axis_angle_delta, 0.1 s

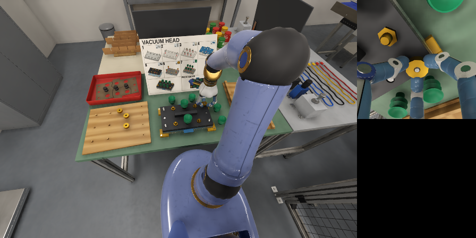R 451 -71 60, 0 -1 -100, 40 -92 1, 21, tips 0 -19 146, 18 8 146, -14 9 146. Base. Head -9 57. Camera 8 141 635, 53 -8 -84, -15 -99 0

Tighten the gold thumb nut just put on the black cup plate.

position: 0.2 0.0 0.1; rotation: 0.00 0.00 -1.00 14.5; gripper: 0.6; thumb: 0.0 2.7 -1.6; index: -3.6 -1.8 -2.7; middle: 3.2 -1.8 -2.5
base: 0.0 0.0 0.0
head: 0.0 -0.1
